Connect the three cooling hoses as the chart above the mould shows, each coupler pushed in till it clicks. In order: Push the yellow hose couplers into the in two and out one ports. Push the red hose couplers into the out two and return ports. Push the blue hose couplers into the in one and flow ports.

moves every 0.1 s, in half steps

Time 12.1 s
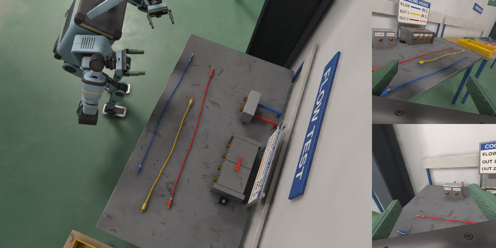C567 R465833466599506509510495401110e391893420 L483879557532506405405500468110e449940649

hold
hold
B500497499
B501494498
B502492497
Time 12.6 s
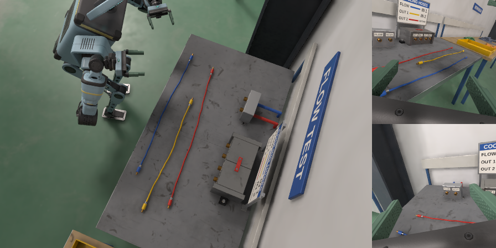C567 R464833464599506509509495401110e390893419 L483879555531506405405500468110e449940647

B502490497
B502487496
B502484495
B503482494
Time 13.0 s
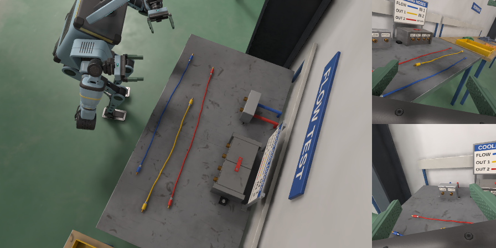C567 R463833456600506508508495400110e389893413 L483879548530506405405500470110e451940641

B503480493
B503477492
B504475491
B504473491
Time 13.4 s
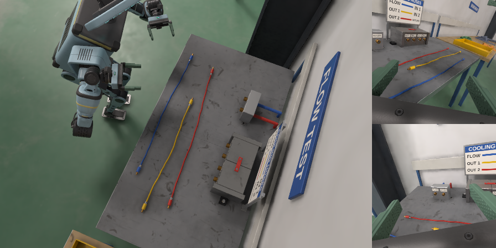C567 R461833443600506505505495400110e386893402 L483879535528506404404500472110e453940629

B505472491
B505470490
B505468489
B505467489
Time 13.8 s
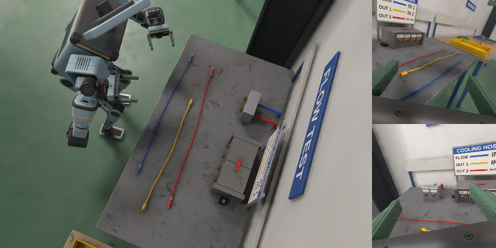C567 R459833427600506502502495400110e382893389 L484879517525506403403500475110e456940613

B505465488
B505464488
B506463488
B506462487
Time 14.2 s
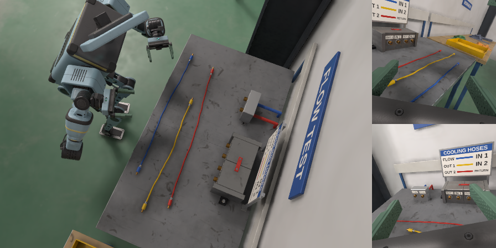C567 R455833408600506498498495400110e377893373 L483879497521506402402500479110e459940594

B506461487
B506461487
B506461487
B506461487
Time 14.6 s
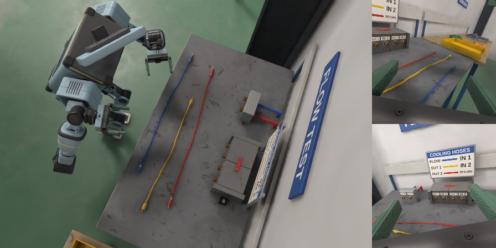C567 R449833387600506494494495400110e370893356 L481879475517506402401500483110e462940573

B506461487
B506461487
B505461487
B505462487
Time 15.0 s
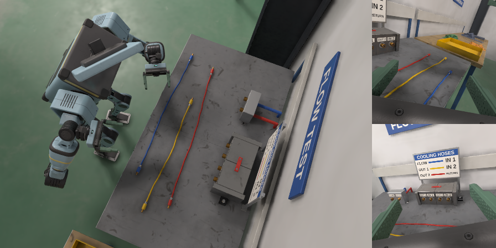C567 R443833367599506490490495401110e363893338 L479879454513506401401500487110e463940552

B506463487
B506464487
B505465488
B505466489
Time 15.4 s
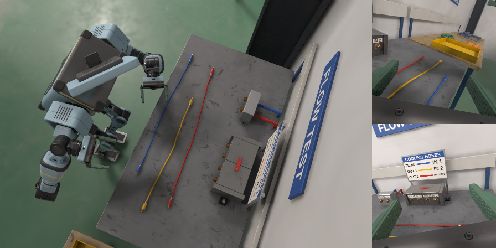C567 R437833348599506486487495401110e355893323 L476879434509506401400500491110e464940533

B505467489
B505469489
B505471490
B504473491
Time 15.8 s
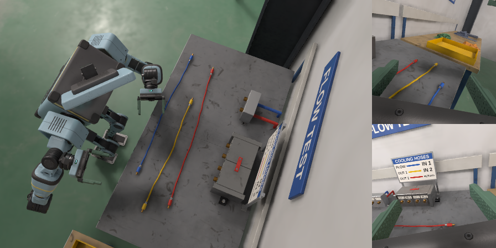C567 R431834333598506483483495402110e348893310 L473879417506507400400500494110e464940516

B504474492
B504476492
B503479493
B503481494
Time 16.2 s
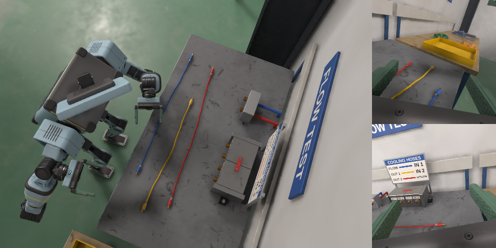C567 R426834321598506481481495402110e343893300 L470879404504507400400500496110e463940503

B503483494
B502486495
B502488496
B501491497
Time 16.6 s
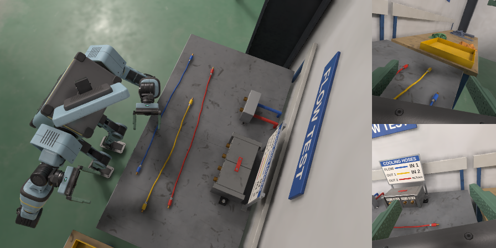C567 R423833315598506479480495402110e340893294 L468879397502506400400500498110e463940495

B501494498
B501496499
hold
hold
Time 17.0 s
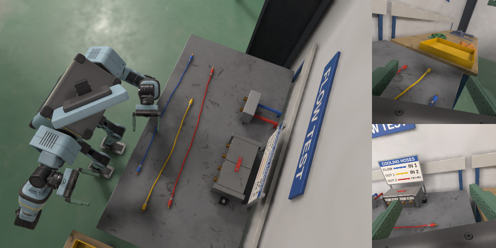C567 R423834313598506479479495402110e338893292 L468879395502506400400500498110e463940493

hold
E503500
E521499
E551498
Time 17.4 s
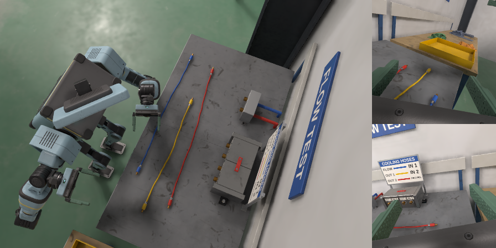C567 R423833313598506479479495402110e339893292 L468879396502506400400500498110e463940493

E584497
E608496
E617496
E608496
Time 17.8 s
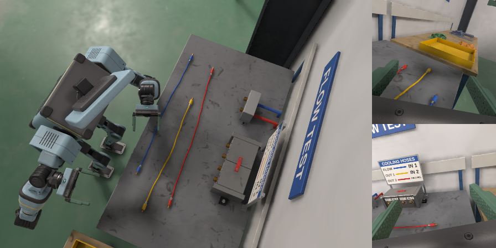C567 R423833313598506479479495402110e339893292 L468879396502506400400500498110e463940493

E581497
hold
hold
hold
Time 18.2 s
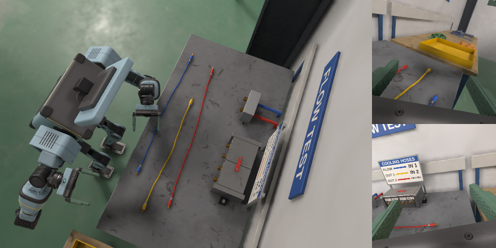C567 R423833313598506479479495402110e339893292 L468879396502506400400500498110e463940493

hold
hold
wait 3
Re514504497
Re526508494
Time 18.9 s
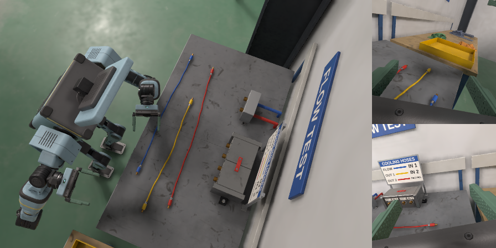C567 R423833313598506479479495402110e340893291 L468879396502506400400500498110e463940493

Re528512493
Re528508495
Re530508495
Re533508496
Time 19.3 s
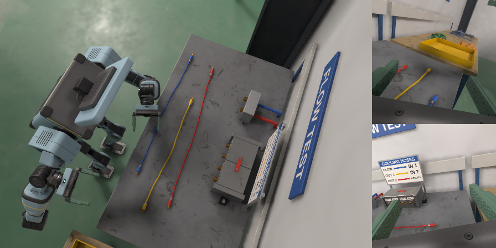C567 R423833313598506479479495402110e346895290 L468879396502506400400500498110e463940493

Re533508496
Re539508495
Re543510496
Re544508498
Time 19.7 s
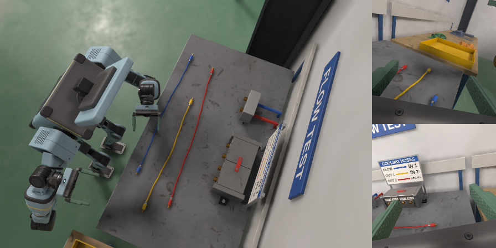C567 R423833313598506479479495402110e355897289 L468879396502506400400500498110e463940493

Re547508499
Re551506499
Re552504501
R500500500500500500474e553502503 L500500500500500500474
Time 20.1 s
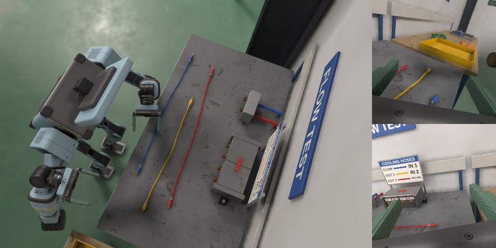C567 R423833313598506479479495402110e366899289 L468879396502506400400500498110e463940493

R503504497501502502500 L508502503503496501500
R505510491501506504500e489500500 L518506508505490502500
R509520484506510509500e465498499 L534512515509482505500
R513528478509514512500e456494498 L548520518512476508500
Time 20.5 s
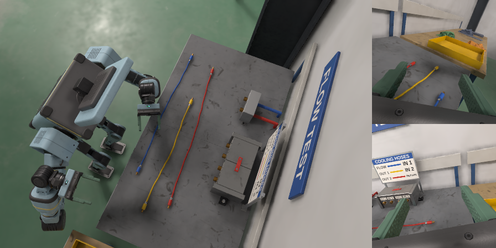C567 R424837311596512474474497403084e366899289 L473881398512512401401497488084e463940494

R518534474510516513500e463494498 L557522520514472509500
R518536474510518513500 L561522523516468509500
R516538474510520513500e467488498 L562524525518468508500
R514538475510518513500e459482499 L560524526516468509500
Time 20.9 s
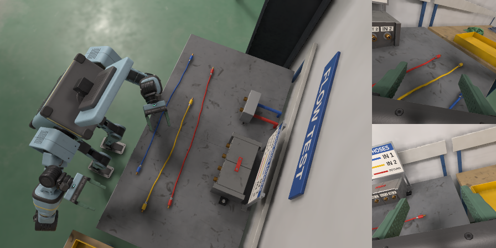C567 R428845305590523462461500408084e358897289 L487886403533525409407494465084e465938495

R514538475508518514500e465480499 L560522526516468509500
R514540475508518514500e476480499 L560524526516468509500
R514538475510518513500e480480497 L560524528516468509500
R516538476510518513500e481472497 L559524529517468510500
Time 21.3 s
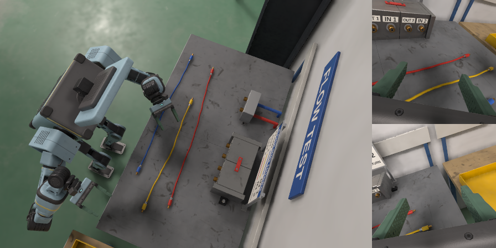C567 R431852300582534454450502413084e352893289 L498891408549536421417493445084e468935495

R515536477510518513500 L557522529516468509500
R514536475510518513500 L557522529518468508500
R514536475510518513500 L557524529519468510500e527466509
R514536475510518513500e490458497 L556522527516468509500e534452525
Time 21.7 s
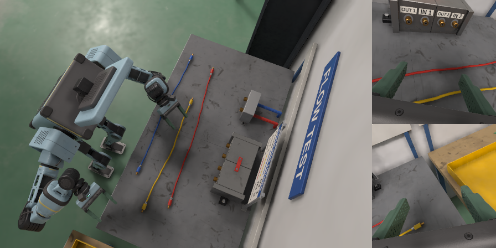C567 R435862294569547445437502422084e347884288 L512896415565551443436497424084e473929495

R515536477510518513500e517480495 L550520530514468507500e533454524
R515538479510518513500e540504493 L541520529511468506500e527462515
R516538487506520510500e560520494 L528516528506466504500e521468509
R519536499505520507500e565522496 L517512526503464501500e517470504
